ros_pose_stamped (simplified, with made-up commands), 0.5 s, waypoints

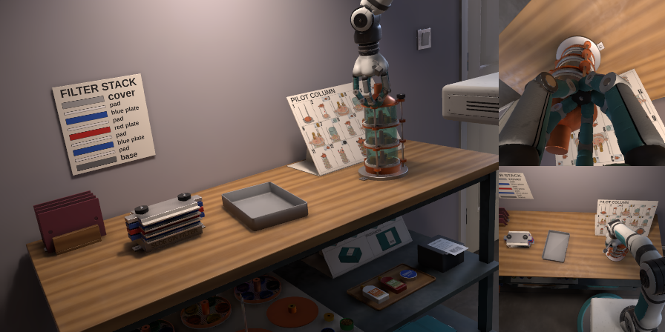R 512 76 252, 7 -13 -99, 100 8 6, 19, tips 0 -18 145, 13 -12 144, 14 9 144, -2 17 144, -17 1 144. Base. Camera -537 1117 515, 84 -46 -28, -51 -85 -12
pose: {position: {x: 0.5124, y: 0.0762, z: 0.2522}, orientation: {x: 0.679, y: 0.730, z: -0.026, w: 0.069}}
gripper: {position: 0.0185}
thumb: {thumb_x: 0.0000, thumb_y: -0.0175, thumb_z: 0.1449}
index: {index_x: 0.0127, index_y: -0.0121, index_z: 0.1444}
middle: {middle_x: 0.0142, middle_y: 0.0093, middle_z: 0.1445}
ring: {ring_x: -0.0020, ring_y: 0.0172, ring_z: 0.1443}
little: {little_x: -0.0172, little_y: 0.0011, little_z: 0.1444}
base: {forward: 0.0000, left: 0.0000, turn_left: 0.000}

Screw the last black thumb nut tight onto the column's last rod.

pose: {position: {x: 0.5120, y: 0.0768, z: 0.2539}, orientation: {x: 0.862, y: 0.501, z: -0.002, w: 0.074}}
gripper: {position: 0.0038}
thumb: {thumb_x: 0.0010, thumb_y: 0.0057, thumb_z: 0.1287}
index: {index_x: -0.0119, index_y: 0.0175, index_z: 0.1184}
middle: {middle_x: -0.0148, middle_y: -0.0097, middle_z: 0.1195}
ring: {ring_x: 0.0007, ring_y: -0.0210, ring_z: 0.1173}
little: {little_x: 0.0200, little_y: -0.0119, little_z: 0.1178}
base: {forward: 0.0000, left: 0.0005, turn_left: 0.000}
